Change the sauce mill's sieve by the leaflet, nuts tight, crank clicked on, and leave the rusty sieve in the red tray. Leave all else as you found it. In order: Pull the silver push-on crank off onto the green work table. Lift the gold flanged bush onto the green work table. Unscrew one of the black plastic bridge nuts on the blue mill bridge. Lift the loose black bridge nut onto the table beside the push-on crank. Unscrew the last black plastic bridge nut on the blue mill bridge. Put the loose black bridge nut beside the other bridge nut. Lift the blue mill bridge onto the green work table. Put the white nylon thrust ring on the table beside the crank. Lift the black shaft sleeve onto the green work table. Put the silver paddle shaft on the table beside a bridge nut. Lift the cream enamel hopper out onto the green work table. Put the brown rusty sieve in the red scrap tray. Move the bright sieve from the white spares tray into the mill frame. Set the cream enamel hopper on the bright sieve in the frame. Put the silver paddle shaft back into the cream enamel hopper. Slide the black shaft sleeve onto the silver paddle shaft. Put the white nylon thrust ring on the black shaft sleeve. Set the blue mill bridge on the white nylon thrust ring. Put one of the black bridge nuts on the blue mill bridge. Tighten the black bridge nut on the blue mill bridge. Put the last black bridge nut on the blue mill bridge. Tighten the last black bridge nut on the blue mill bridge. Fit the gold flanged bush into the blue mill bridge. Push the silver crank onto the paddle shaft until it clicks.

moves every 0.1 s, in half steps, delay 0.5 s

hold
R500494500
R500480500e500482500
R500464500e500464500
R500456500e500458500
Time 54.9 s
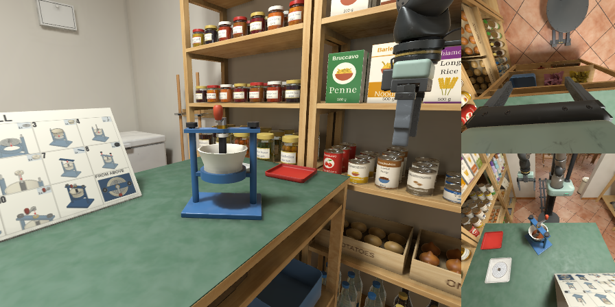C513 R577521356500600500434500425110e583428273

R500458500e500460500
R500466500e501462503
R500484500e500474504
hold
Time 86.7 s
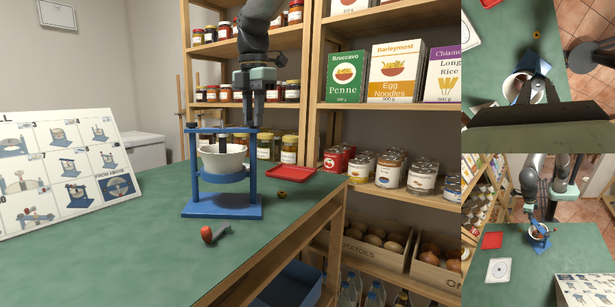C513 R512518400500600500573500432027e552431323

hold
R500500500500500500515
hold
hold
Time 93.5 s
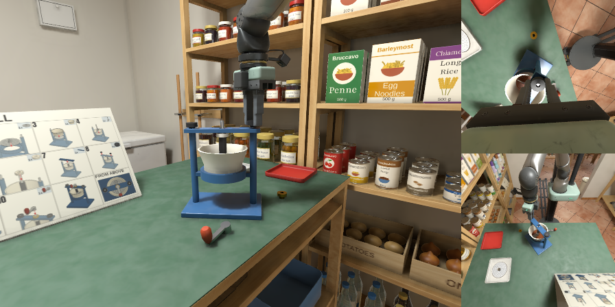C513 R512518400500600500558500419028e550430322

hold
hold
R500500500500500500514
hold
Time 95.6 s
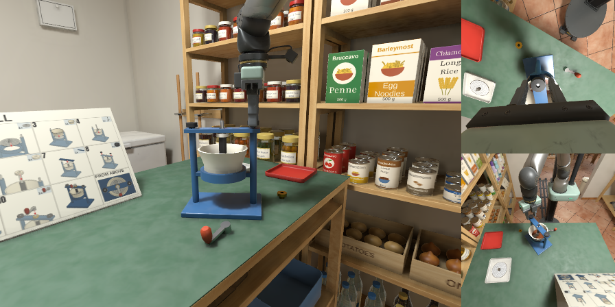C513 R512518400500600500473500404042e544429320

R498500499500604500500
R500500500500604500500
R500500500500606500500
R500500500498606499500
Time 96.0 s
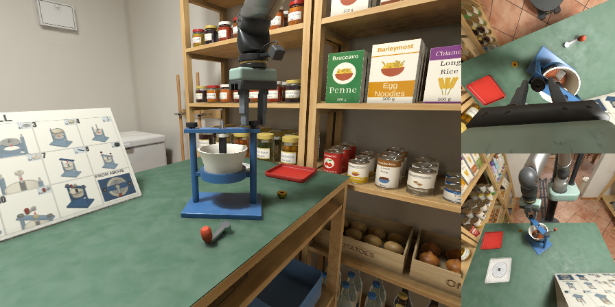C513 R512518400500600500407500463042e539429319

R500500500498606499500
R500500500500604500500
R500500500500604500500
R500500500501606498500
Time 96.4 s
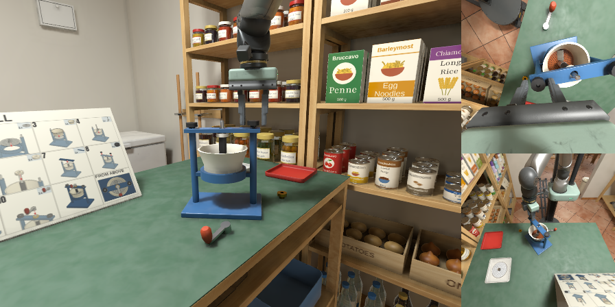C513 R513518400500600500406500533042e535429317

R500500500501606498500
R500500500500606500500
R500500500500606500500
R500500500500580500500
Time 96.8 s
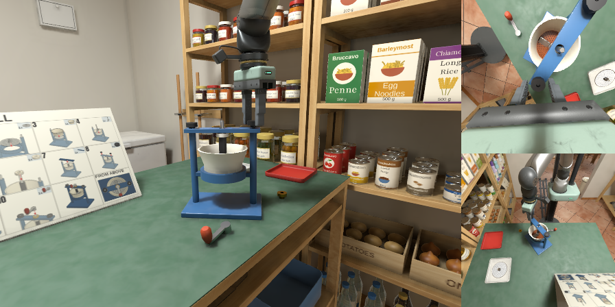C513 R513518400500600500469500595042e529430316

R500502500500536500500
hold
R500500500
R500498500500500500460
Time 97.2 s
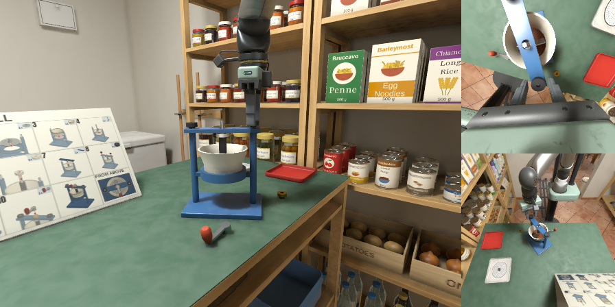C513 R513518400500600500549500587042e523432314

R500500500500500500460
R500500500500500500470
hold
R500500500500492500500
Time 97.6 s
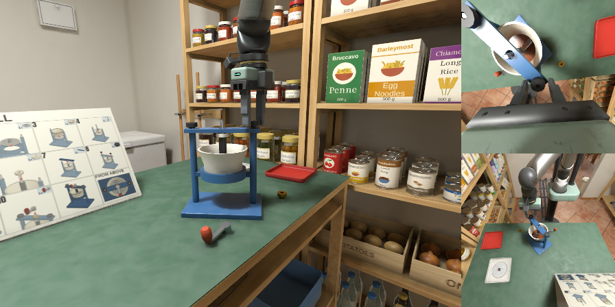C513 R513518400500600500570500571042e522432314

R500500500500454500500
R500500500500414500500
R500500500500398500500
R500500500500396500500
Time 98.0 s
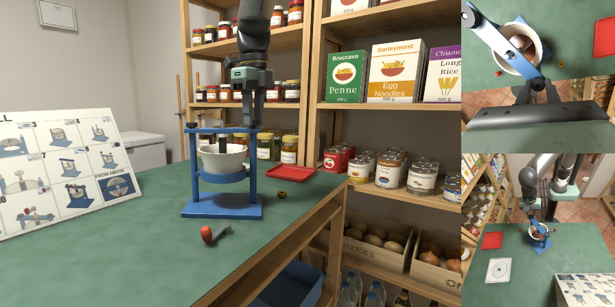C513 R512518400500600500570500571029e522432314

R500500500500394500500
R500500500500394500500
R500500500500394500500
R500500500499394502500
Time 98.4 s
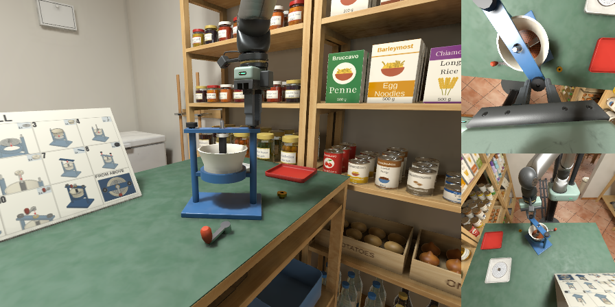C513 R513518400500600500542500591028e524431315

R500500500499394502500
R500500500500394500500
R500500500500396500500
R500500500499396502500
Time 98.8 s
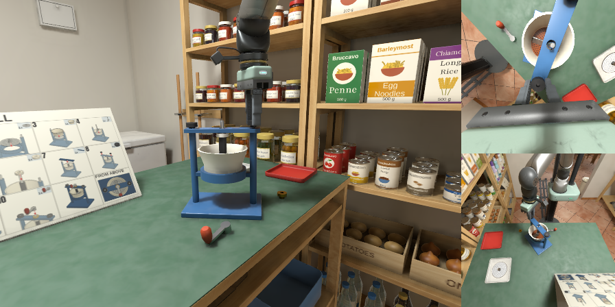C513 R513518400500600500462500593028e529430316

R500500500499394502500e530498508
R501500498499394502500
R501500498499394502500
R501500498499394502500
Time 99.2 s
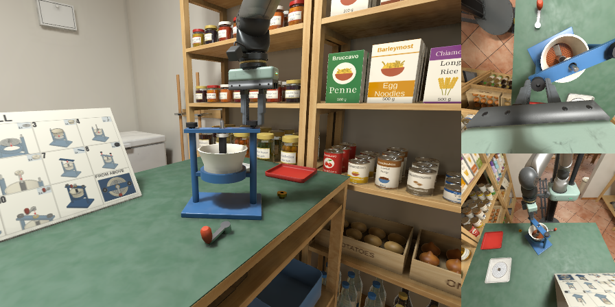C513 R512518400500600500403500526028e535429318

R501500498499394502500
R501500498500394500500
R501500498500394500500
R500500500497394501500
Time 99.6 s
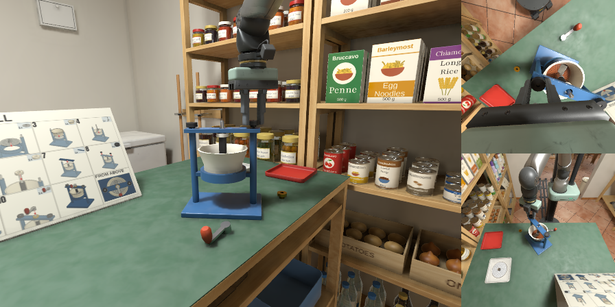C513 R512518400500600500415500447028e541429319

R500500500498396499500
R500500500500396500500
R500500500499394502500
R500500500500394500500
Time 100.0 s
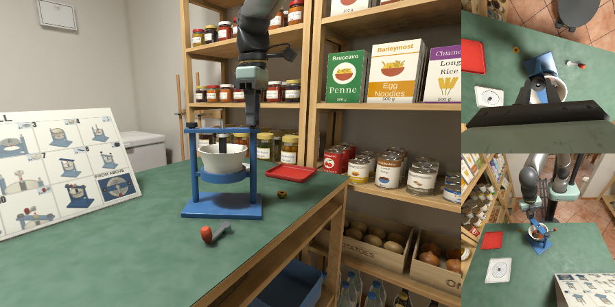C513 R512518400500600501481501402028e546429321

R500500500500394500500
R500500500500402500500
R500500500500440500500
R500500500500480500500
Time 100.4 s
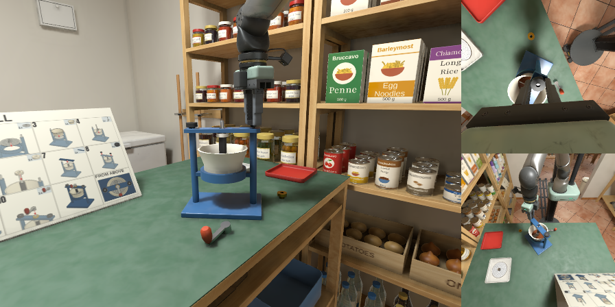C513 R512518400500600500558500419028e551430323

hold
hold
R500500500500500500513
hold
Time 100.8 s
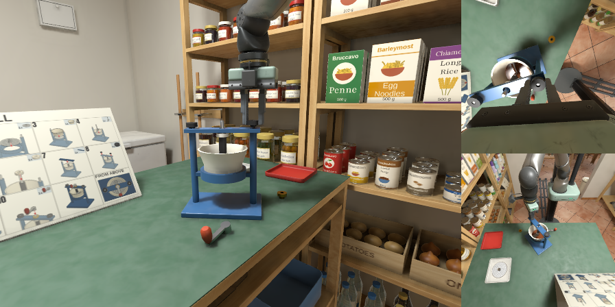C513 R512518400500600500597500475028e554431324

hold
hold
R500500500500524500500
R500500500500564500500
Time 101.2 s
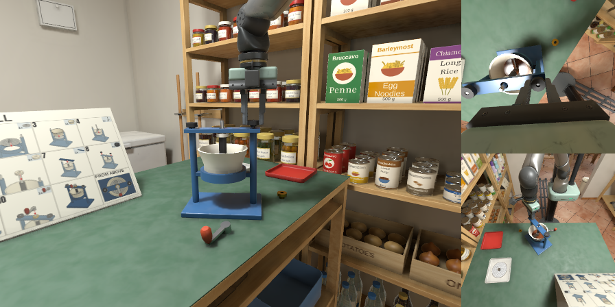C513 R512518400500600500599500484029e555431324

R500500500500592500500
R500500500500600500500e485496494
R500500500500600500500
R500500500500600500500
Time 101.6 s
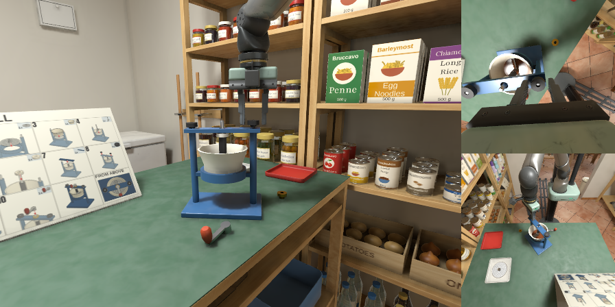C513 R512518400500600500597500476041e554431324

R500500500500598500500
R500500500498600499500
R500500500498600499500
R500500500500598500500
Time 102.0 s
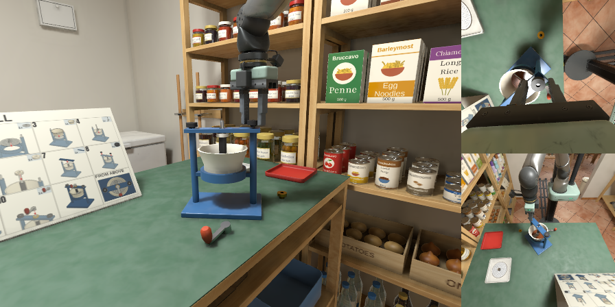C513 R512518400500600500563500423041e551430323

R500500500500600500500
R500500500500600500500
R500500500500600500500
R500498500500600500500
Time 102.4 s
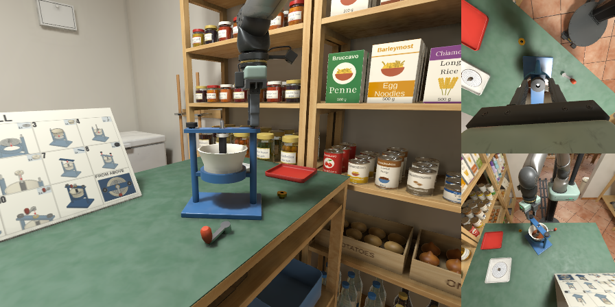C513 R512518400500600500482500402041e545430321

R500500500500598500500
R500500500500600500500
R500500500498600499500
R500500500498600499500
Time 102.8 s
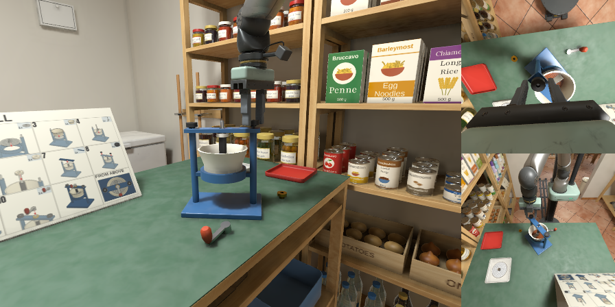C513 R512518400500600500424500435041e542429320

R500500500500600500500
R500500500500598500500
R500500500501598498500
R500500500501600498500
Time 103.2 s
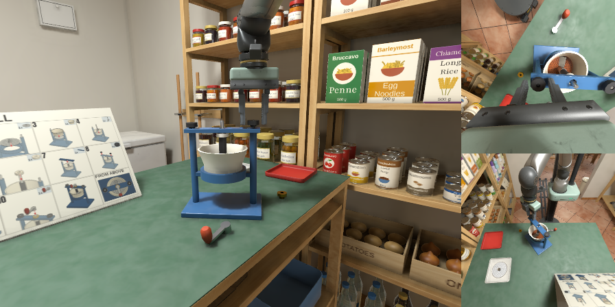C513 R512518400500600500401500516041e536429318

R500500500500600500500
R500502500500600500500
R500502500500576500500
R500500500500536500500
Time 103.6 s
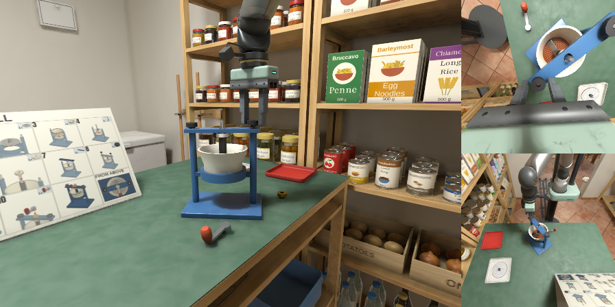C513 R513518400500600500440500580041e531430316

hold
hold
R498498499500498500460
R500498500500498500460
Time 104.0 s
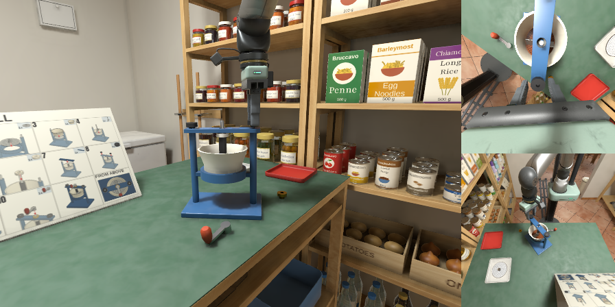C513 R512518400500600500506500600041e526431315

R500500500500500500467
hold
R500500500500492500500
R500500500500456500500
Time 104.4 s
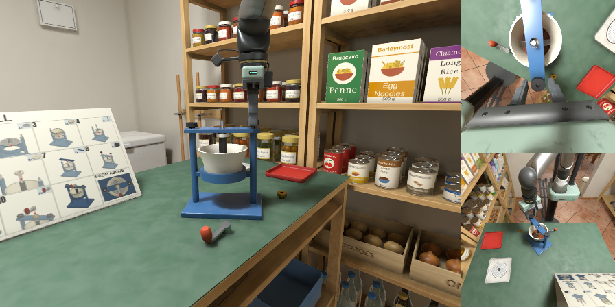C513 R512518400500600500510500599033e526431315

R500500500500420500500
R500500500500404500500
R500498500500400500500e530494508
R500498500500400500500
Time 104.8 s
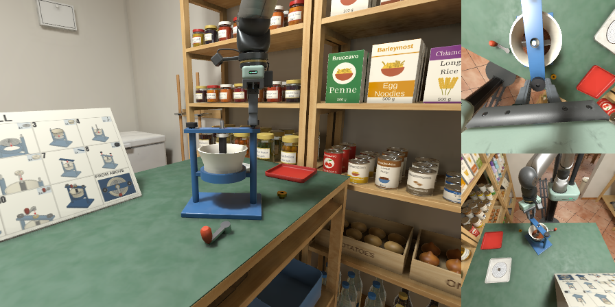C513 R512518400500600500509500600029e526431315

R500498500499400502500
R500498500500400500500
R500498500500400500500
R500498500499400502500
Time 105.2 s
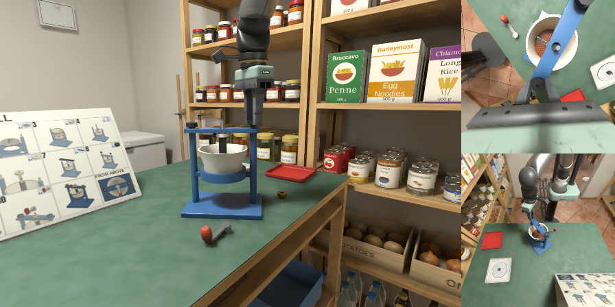C513 R512518400500600500451500587029e529430316

R500496500500400500500
R500496500500402500500
R500496500499400502500
R500496500500400500500
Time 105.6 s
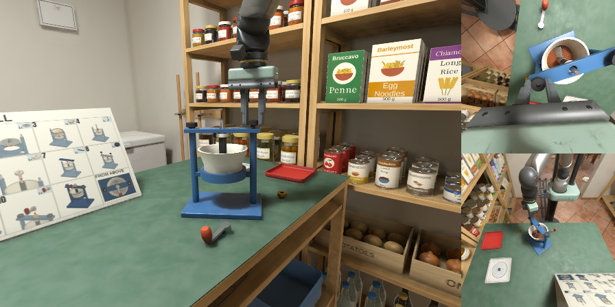C513 R512517400500600500404500527029e535429317

R500496500500400500500
R500496500499400502500
R500496500500400500500
R500494500500400500500
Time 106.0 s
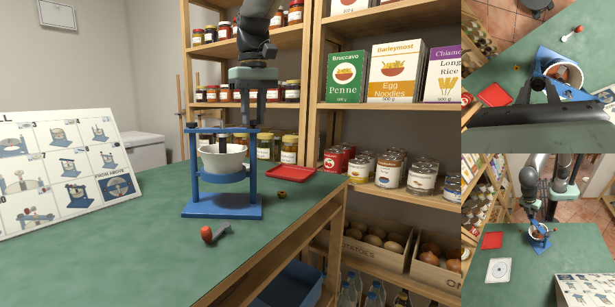C513 R512517400500600500417500444029e541429319

R500494500499400502500
R500494500500400500500
R500494500500400500500
R500494500500400500500
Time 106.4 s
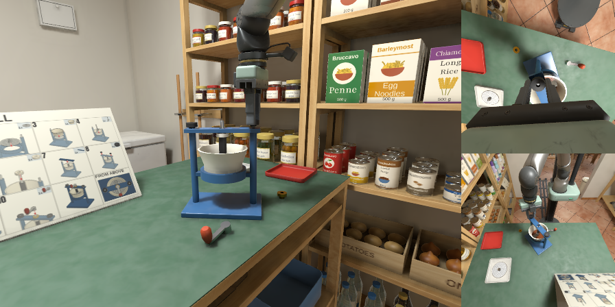C513 R512517400500600500470500404029e544429320

R500494500500400500500
R501498498498402499500
R501500498498408499500
R500500500500442500500
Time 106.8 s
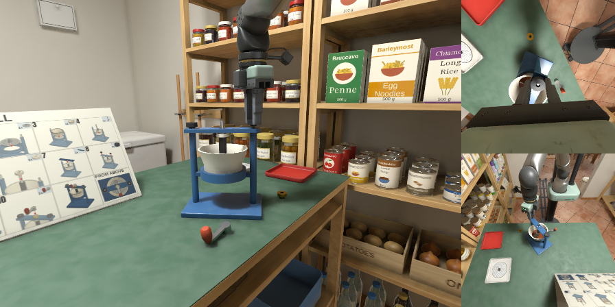C513 R512517400500600500546500411029e548430322

hold
hold
hold
hold
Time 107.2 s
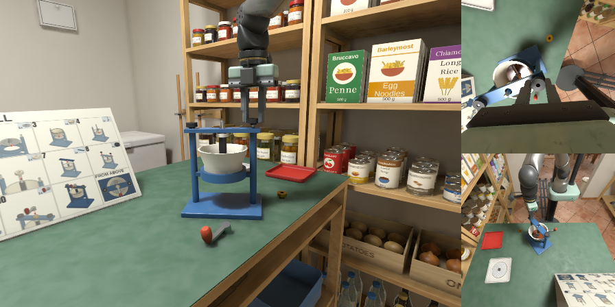C513 R512516400501600500597499475029e554431324

hold
R500486500
R498472499499502502500
R487464490500514500500
R474466481500530500500
R451490465500550500500e478490483
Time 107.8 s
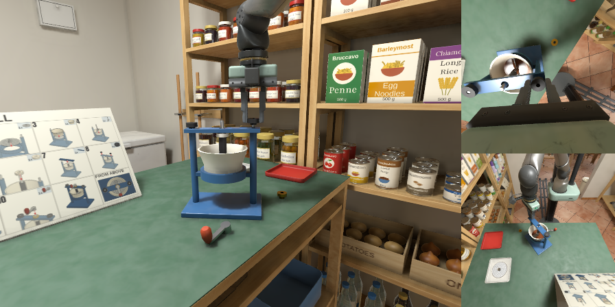C513 R512516400500600500599500483029e554431324

R434524453500566500500
R428544452500576500500
R430552453500584500500
R439558458498586499500
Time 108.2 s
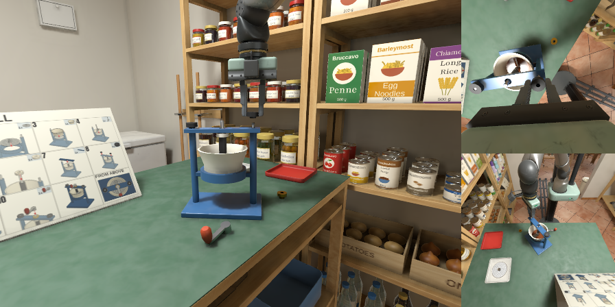C513 R511511399500600500598500478029e554430322

R444562461498586499500
R447564463500586500500
R449564464500586500500
R453566466500586500500
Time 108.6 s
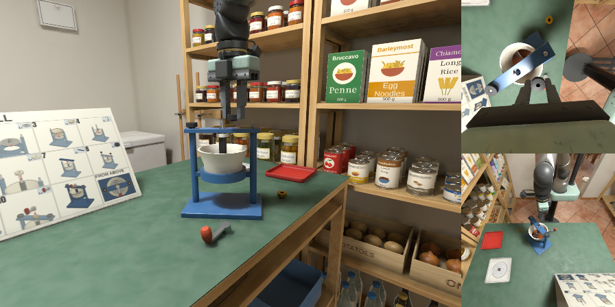C513 R496516388500600500571500430029e544428318

R456572468501586498500
R457576471500586500500
R460582473500586500500
R465592476500584500500
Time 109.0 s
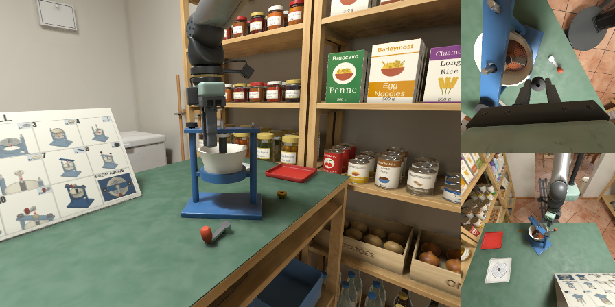C513 R484530380500600500513500401029e533430318

R471596479502578501500
R482588487502562501500
R491574492500546500500
R497550498500524500500
